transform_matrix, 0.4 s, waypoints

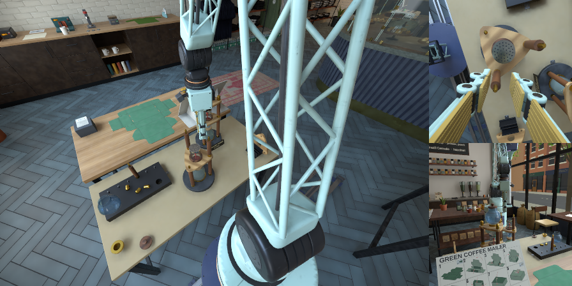R 506 -114 1138, 0 0 -100, 93 -38 0, 38. Base. Camera 42 162 1661, 53 -40 -75, -60 -80 0
matrix: 0.379 0.926 0.003 0.506 0.926 -0.379 -0.002 -0.114 -0.001 0.004 -1.000 1.138; gripper: 0.038
base: 0.000 0.000 0.000

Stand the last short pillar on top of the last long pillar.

matrix: 0.310 0.951 0.004 0.586 0.951 -0.310 0.007 0.008 0.008 0.002 -1.000 1.100; gripper: 0.042
